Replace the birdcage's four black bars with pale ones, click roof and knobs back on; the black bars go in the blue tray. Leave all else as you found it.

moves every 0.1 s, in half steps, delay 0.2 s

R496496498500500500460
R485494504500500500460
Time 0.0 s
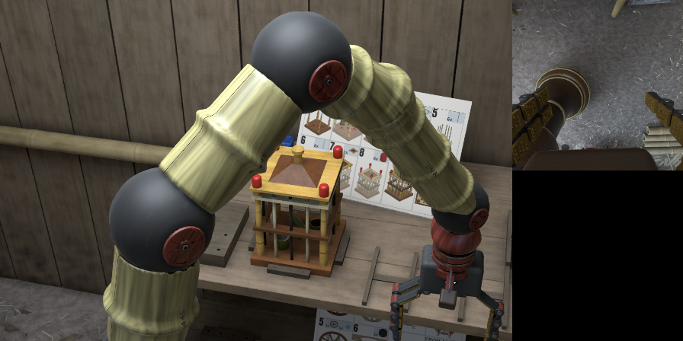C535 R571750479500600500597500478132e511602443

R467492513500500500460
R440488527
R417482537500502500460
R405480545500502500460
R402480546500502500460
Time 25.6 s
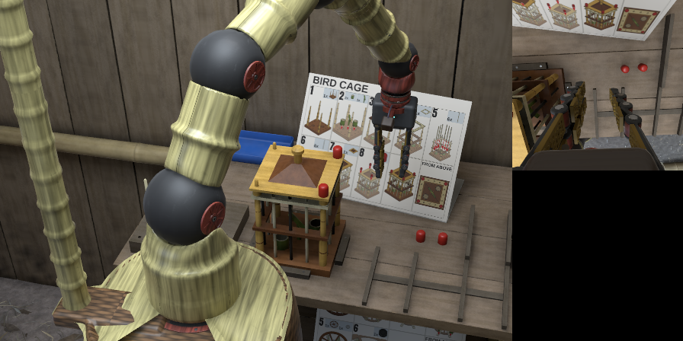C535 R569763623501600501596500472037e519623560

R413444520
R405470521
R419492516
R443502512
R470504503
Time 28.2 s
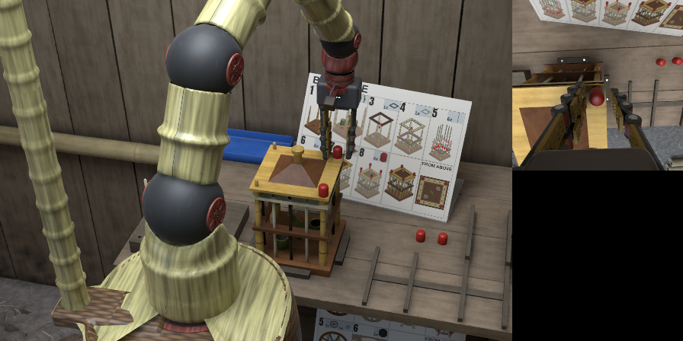C535 R541756629500600500596500472036e504615561

hold
R499498497
hold
hold
hold
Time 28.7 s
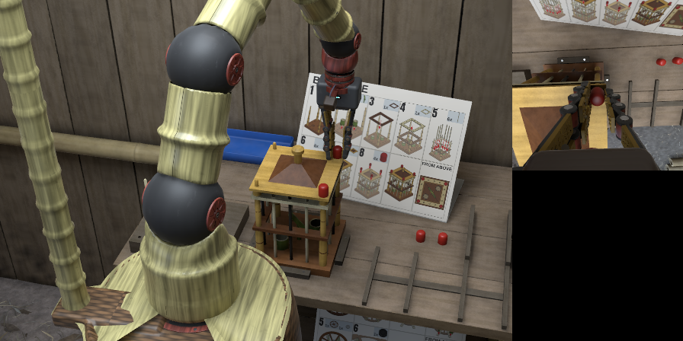C535 R541756629500600500596500472020e504615561

R499496497
R499492497
R499486497
R499480497
R500476500
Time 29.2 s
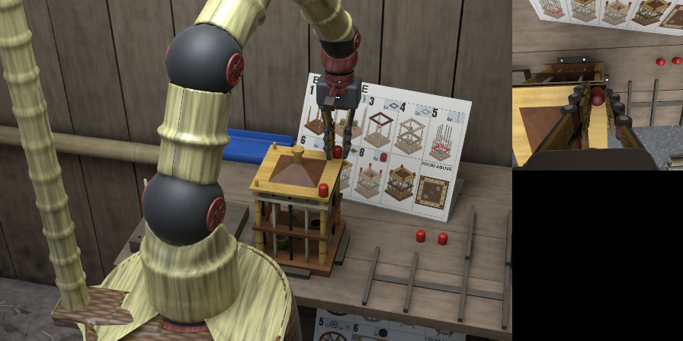C535 R541756629500600500596500472019e504615561

R499484497
R498494499
hold
hold
R501482498
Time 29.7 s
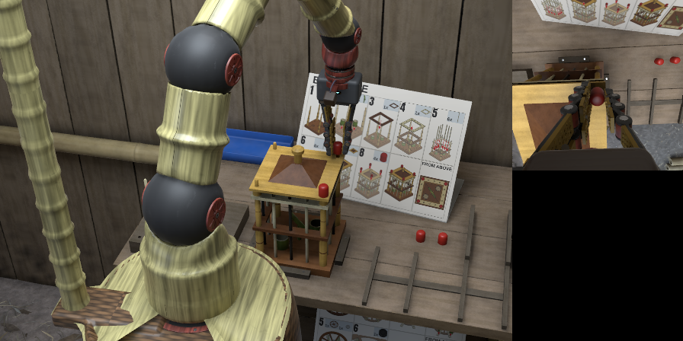C535 R541753629500600500596500472019e503614560

R506468496
R527466491
R549482486
R568518484
R572552484
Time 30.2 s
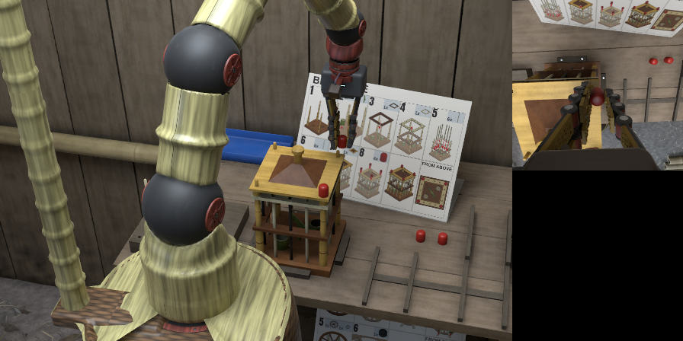C535 R545748628500600500596500472019e503612558

R564576487
R553584488
R542590487
R540590486
R539592488
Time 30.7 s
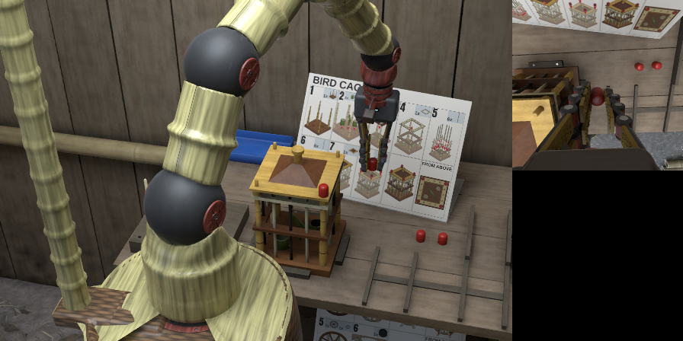C535 R562765625499600499596501472019e516623562

R538592490
R536594491
R534594490
R529594490
R523590494
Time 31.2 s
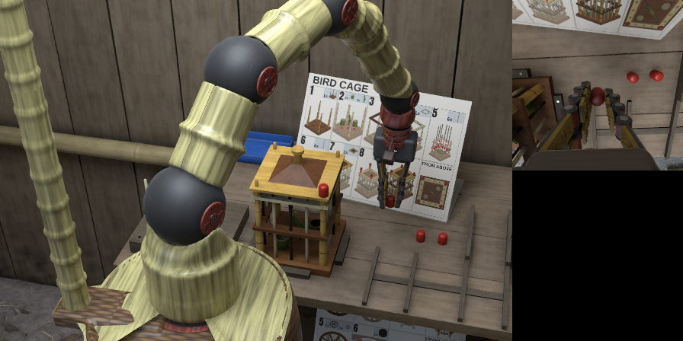C535 R573791622499600499596501472019e527641568

R512574495
R504552497504500497516
R498524499
R496506498501500498500
hold
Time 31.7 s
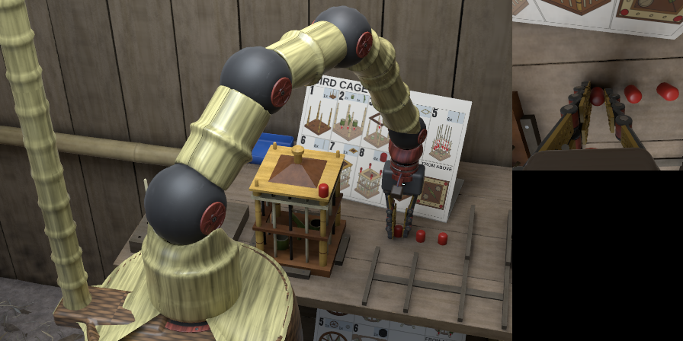C535 R578811621500600500596500472019e534658571

R498498499
hold
hold
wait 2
R498474499
R496448498
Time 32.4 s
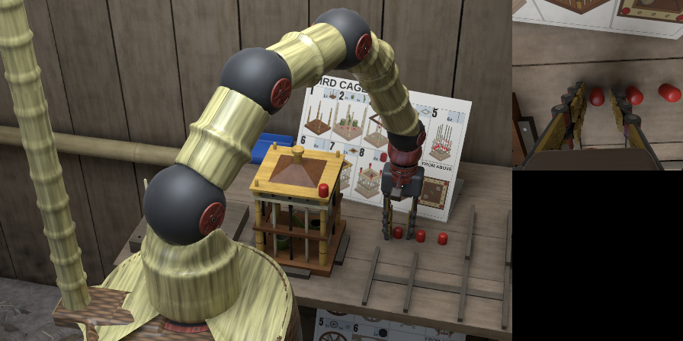C535 R578811621500600500596500472036e534659571

R491422496
R479410488
R468398480
R457396474
R452398470
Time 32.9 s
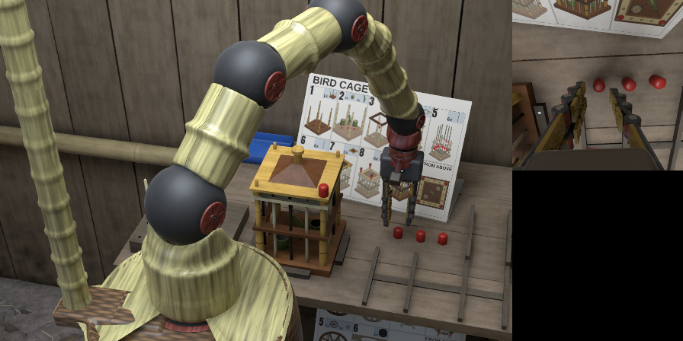C535 R576797620501600501596500472036e531647568

R449400468
R446400469
R446402469
R445402467
R442406465
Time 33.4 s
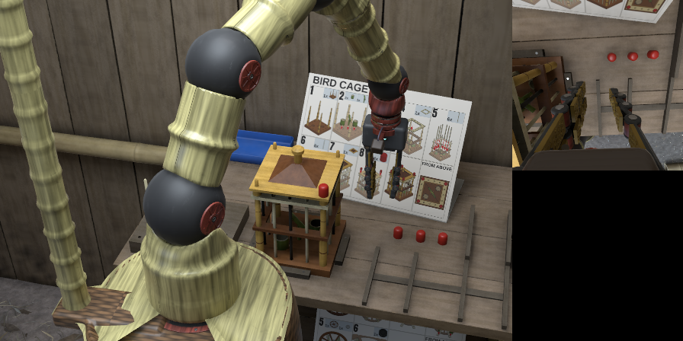C535 R564771613501600501596499472036e518623558

R433414460
R424428454
R414454449
R408482446
R423502453
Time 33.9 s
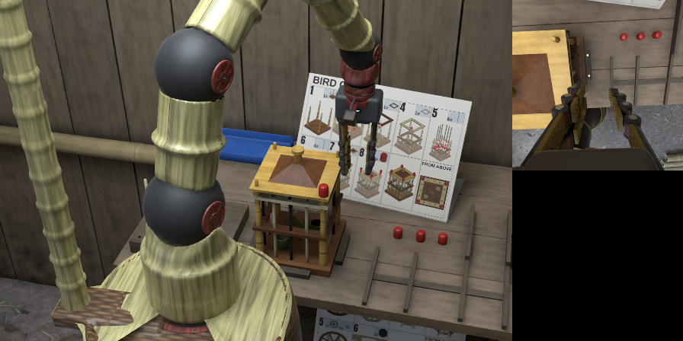C535 R547748603501600501596499472036e503604543

R445506467
R471504481
hold
hold
hold
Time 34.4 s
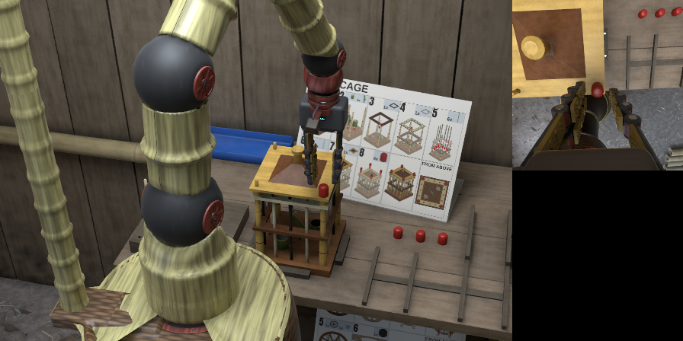C535 R530747594501600501596499472036e493598535

R500514496
R500532496
R500540496
R501534498
R499518497
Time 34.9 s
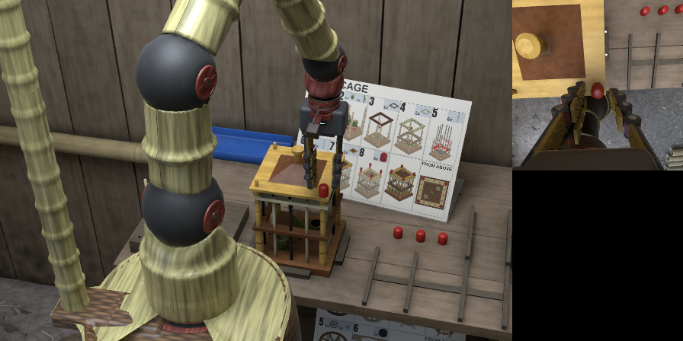C535 R530751593500600500596500472036e495600538

R497504496
hold
R499498497500500500464
R500496500
hold
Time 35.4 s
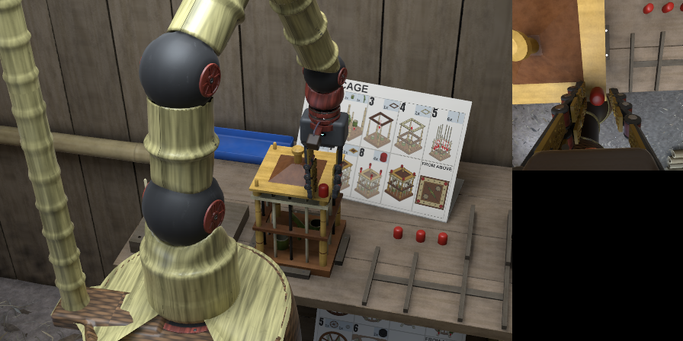C535 R530756593500600500596500472036e496602540

hold
hold
hold
hold
hold
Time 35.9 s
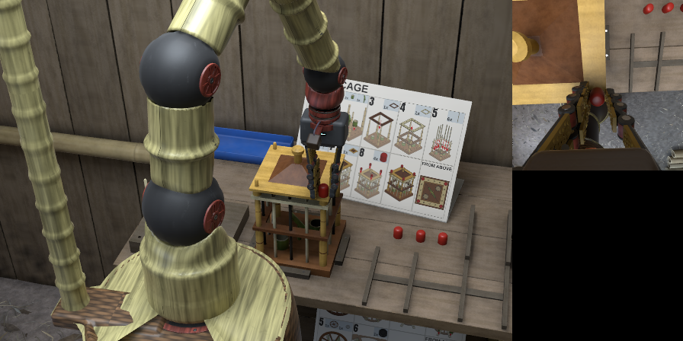C535 R531756593500600500596500472020e497602540

R499496497
R499490497
R499486497
R499480497
R499478497
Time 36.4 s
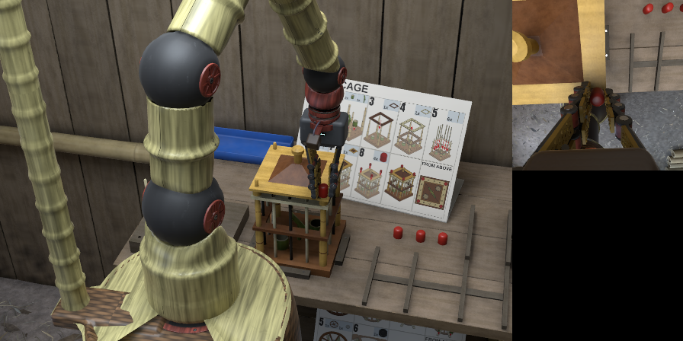C535 R530756593500600500596500472019e496602540

R499488497
R498496499
hold
hold
hold
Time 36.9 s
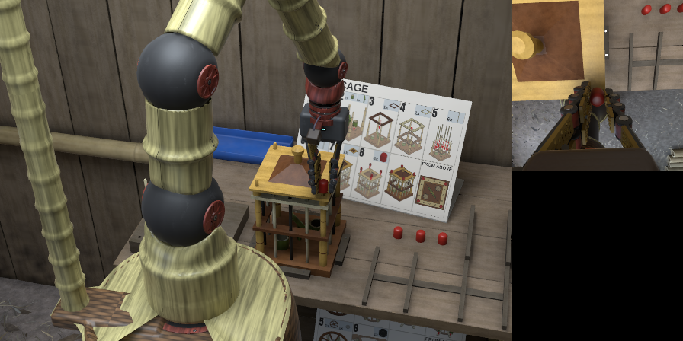C535 R530753593500600500596500472019e495601539

R500480500
R508464506
R530460526
R552472548
R568504562
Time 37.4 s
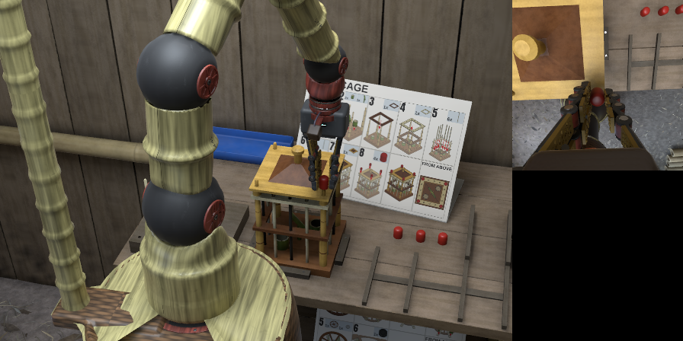C535 R531749594500600500596500472019e495600537

R570538566
R563566558
R552580548
R544588537
R538592532
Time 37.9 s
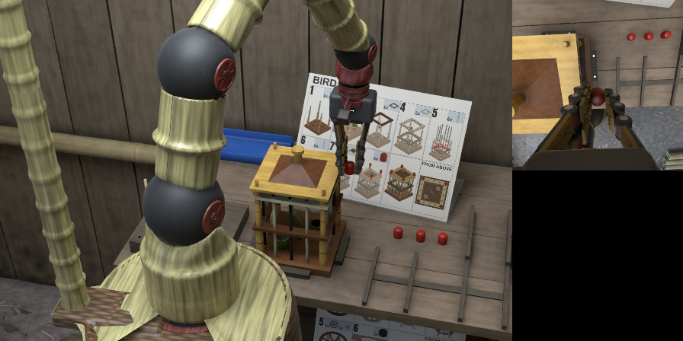C535 R548754609499600499596501472019e506609550

R534598530
R530600530
R529602527
R527602527
R523604522
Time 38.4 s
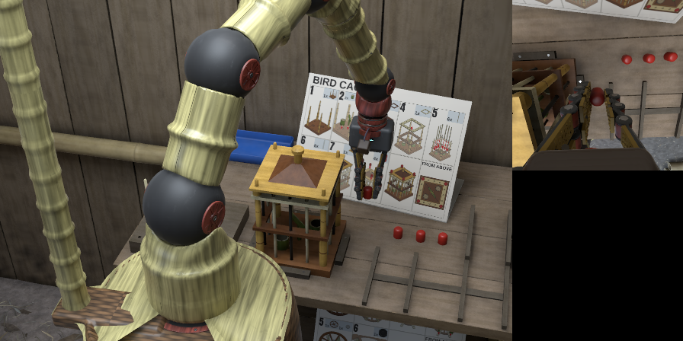C535 R559780619499600499596501472019e519631564

R518600518
R509582509
R504558502503500499517
R499528497
R497508496
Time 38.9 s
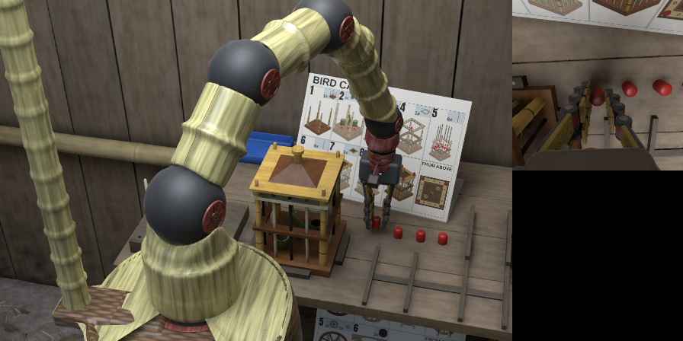C535 R565807625499600499596501472019e527654574

hold
hold
hold
hold
hold
